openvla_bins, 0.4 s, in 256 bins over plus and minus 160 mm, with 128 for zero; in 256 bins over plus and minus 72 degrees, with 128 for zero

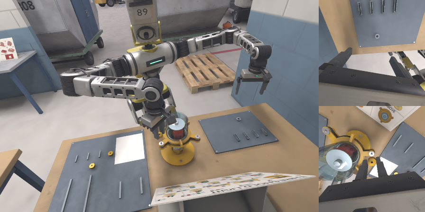R 0 110 621, 10 78 62, -63 53 -56, 25. L 471 -75 815, 10 77 63, -98 -2 17, 110. Base. Camera 676, -10 -77 -63

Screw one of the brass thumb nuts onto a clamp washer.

129 131 130 128 127 128 1 128 128 128 128 128 128 255 128 128 128
